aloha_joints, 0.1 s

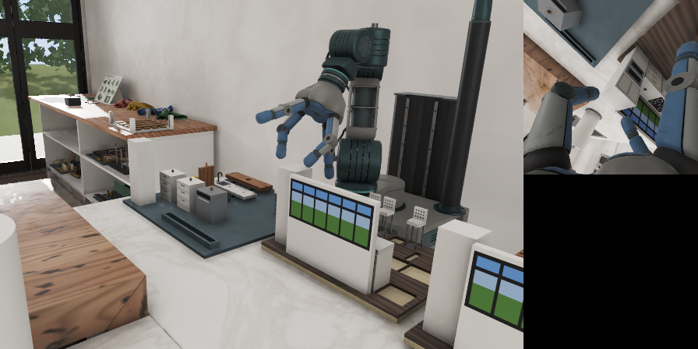R joints -10 -30 -28 118 39 56 -90, 540 105 208, 57 0 -82, 0 100 0, 57, tips 0 -38 157, 123 0 139, 0 38 157, -123 0 139. Torso joints 595. Base. Camera 1131 688 404, -63 -73 -28, -76 65 3
[-0.168, -0.515, -0.490, 2.053, 0.682, 0.970, -1.571, 0.36, 0.000, -0.038, 0.157, 0.123, 0.000, 0.139, 0.000, 0.038, 0.157, -0.123, 0.000, 0.139, 0.595, 0.000, 0.000, 0.000]

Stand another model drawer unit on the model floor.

[-0.065, -0.509, -0.471, 2.010, 0.587, 1.028, -1.492, 0.36, 0.000, -0.038, 0.157, 0.124, 0.000, 0.138, 0.000, 0.038, 0.157, -0.124, 0.000, 0.138, 0.595, 0.000, 0.000, 0.000]
